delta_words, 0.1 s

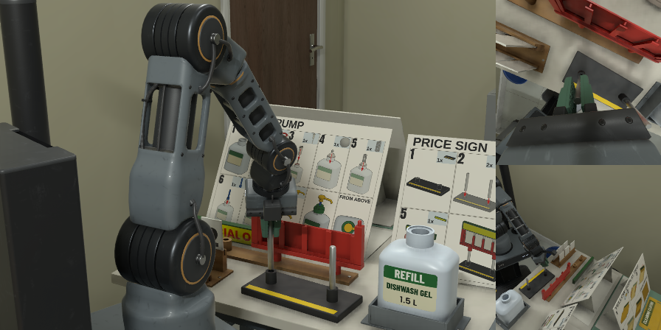R 33 529 1344, -2 93 36, 100 0 5, 11. Camera 663, -1 29 96, 100 2 0

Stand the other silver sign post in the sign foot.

R down 1 away 1 close 11
